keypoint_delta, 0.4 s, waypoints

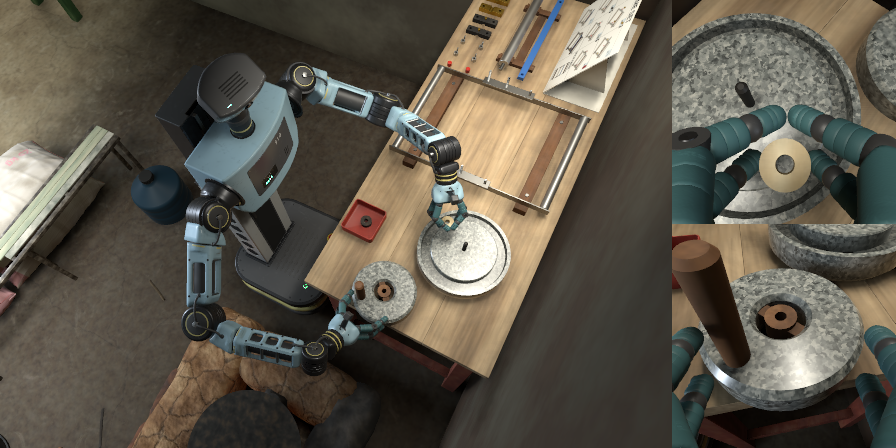R -66 1390 357, 56 50 66, 76 0 -65, 104, tips 19 -60 131, 19 60 131, -19 60 131, -19 -59 131. L 180 1334 584, 8 78 -62, -99 -1 -14, 0, tips 19 10 128, 19 -6 126, -19 -22 131, -19 24 131. Base. Camera 2278, -10 91 41, 99 11 0

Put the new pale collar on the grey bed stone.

R500500500500500499500500500t500500500i500501500m500500500r500500500 L542496442512500500512500503t500500500i500500500m500516495r500484495 B500500500
